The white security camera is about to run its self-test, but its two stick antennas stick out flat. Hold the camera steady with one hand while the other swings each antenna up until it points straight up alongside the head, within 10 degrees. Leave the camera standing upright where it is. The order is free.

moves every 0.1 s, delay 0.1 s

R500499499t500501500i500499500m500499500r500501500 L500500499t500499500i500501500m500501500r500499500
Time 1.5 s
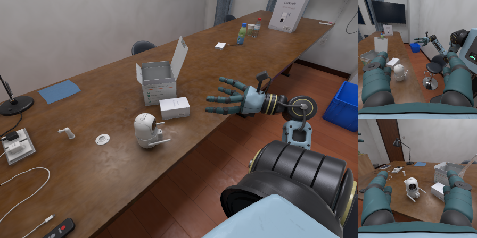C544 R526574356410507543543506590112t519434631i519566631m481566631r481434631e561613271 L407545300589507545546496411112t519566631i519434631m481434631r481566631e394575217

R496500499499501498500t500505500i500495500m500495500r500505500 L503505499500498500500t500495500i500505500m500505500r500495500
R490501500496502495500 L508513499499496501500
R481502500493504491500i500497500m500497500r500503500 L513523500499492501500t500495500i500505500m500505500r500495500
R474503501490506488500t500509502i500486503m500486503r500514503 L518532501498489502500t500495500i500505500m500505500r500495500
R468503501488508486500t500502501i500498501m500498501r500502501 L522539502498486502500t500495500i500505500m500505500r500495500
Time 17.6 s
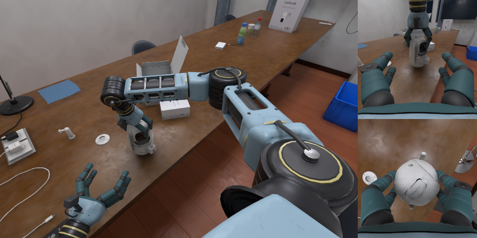C544 R457618360508596526595500470071t519454630i519541631m481542632r481452631e529558340 L444613308521505598598500479096t519556631i519444631m481444632r481556631e434615178

R504497509500475500500
R504497509500476500500
R505498509500476500500
R505498510501476500500
R505498510501475500500
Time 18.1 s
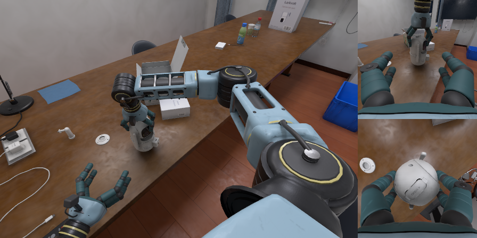C544 R459618365499596527600500504071t519454630i519541631m481542632r481452631e535557340 L444613308521505598598500479096t519556631i519444631m481444632r481556631e434615178

R505497510500475500500
R505497510500475500500
R504497509500476500500
R504498509500477500500
R504499508501479501500
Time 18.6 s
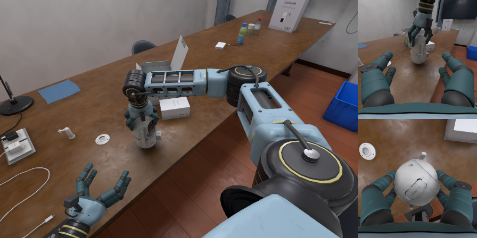C544 R460618369490596525593500538071t519454630i519541631m481542632r481452631e541557340 L444613308521505598598500479096t519556631i519444631m481444632r481556631e434615178

R503505506501484501500
R502510502500489500500
R502510500
hold
hold
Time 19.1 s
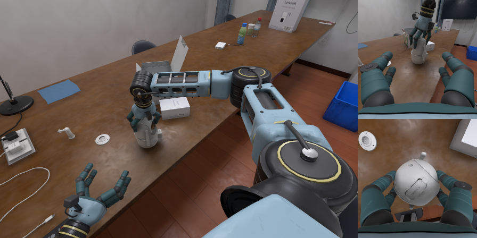C544 R461621371486596523586500552071t519454630i519541631m481542632r481452631e543558340 L444613308521505598598500479096t519556631i519444631m481444632r481556631e434615178

hold
hold
R500499499
hold
hold
L500499498
L500499497
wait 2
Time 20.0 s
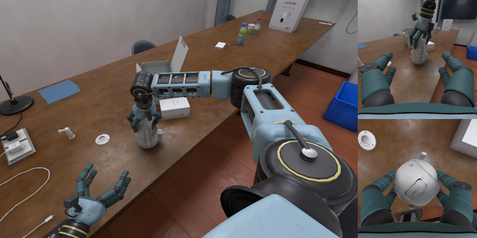C544 R461621371486596523586500552071t519454630i519541631m481542632r481452631e543558340 L444613308521505598598500479096t519556631i519444631m481444632r481556631e434615178

hold
R500498499
hold
hold
hold
R500497498
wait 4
R500499499t500518500i500472496m500472496r500530498
Rt500502500i500497500m500497500r500503500
Rt500498500i500502500m500502500r500498500
Rt500496500i500504500m500503500r500496500 L500500498
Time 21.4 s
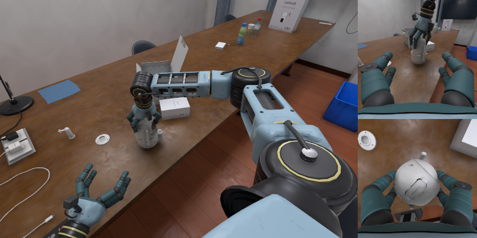C544 R461621371486596523586500552074t519453630i519543631m481544632r481451631e543558340 L444612308521505598598500479096t519556631i519444631m481444632r481556631e434615177

Rt500492500i500510500m500508500r500492500
Rt499492501i500511500m500510500r500491500
Rt499496500m500509499r500496499
Rt499500500i500503499m500504499r500502499
R501495498t500493500i500509500m500509499r500496500
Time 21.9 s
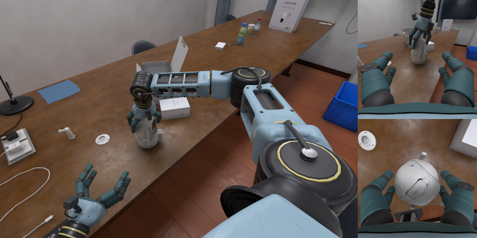C544 R461621371486596523586500552093t519446631i519554631m481555631r481443631e542558340 L444613308521505598598500479096t519556631i519444631m481444632r481556631e434615177

R501485498
R501472498i500507500r500494500
R502458496m500503500
R503449492
R506444488
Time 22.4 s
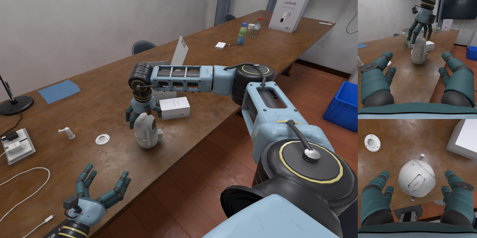C544 R462610370486596523586500552108t519438631i519562631m481562631r481438631e544554340 L444613308521505598598500479096t519556631i519444631m481444632r481556631e434615177

R507446486
R508453486
R506464489
R504478493
R502489496
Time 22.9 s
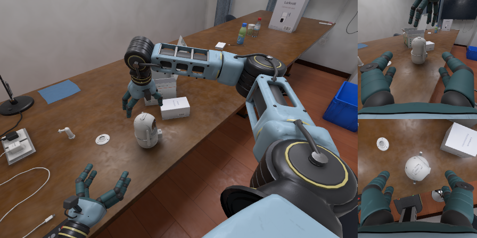C544 R464593366486596523586500552108t519438631i519562631m481562631r481438631e546550340 L444613308521505598598500479096t519556631i519444631m481444632r481556631e433615177

hold
hold
hold
hold
hold
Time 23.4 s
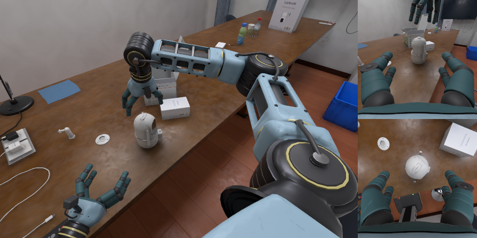C544 R464592366486596523586500552108t519438631i519562631m481562631r481438631e547549340 L444613308521505598598500479096t519556631i519444631m481444632r481556631e434615177

hold
hold
hold
hold
hold
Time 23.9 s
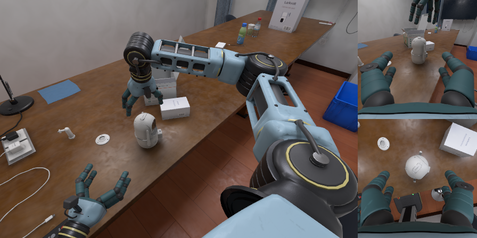C544 R464592366486596523586500552108t519438631i519562631m481562631r481438631e547549340 L444613308521505598598500479096t519556631i519444631m481444632r481556631e434615177

done
